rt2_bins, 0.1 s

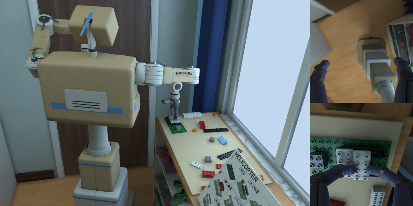R 412 -375 914, -1 -2 -100, 93 37 -2, 17, tips 0 -17 130, 0 16 131. L 374 167 1181, 0 0 -100, 0 -100 0, 126, tips 0 75 146, 0 -74 147. Base. Camera -1191 -436 1857, 88 10 -46, 13 -99 3

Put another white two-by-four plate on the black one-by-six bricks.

0 127 128 128 128 128 128 251 128 128 128 128 128 128 128 128 128 128 128 128 0 128 128 128 128 128 128 128 128 128
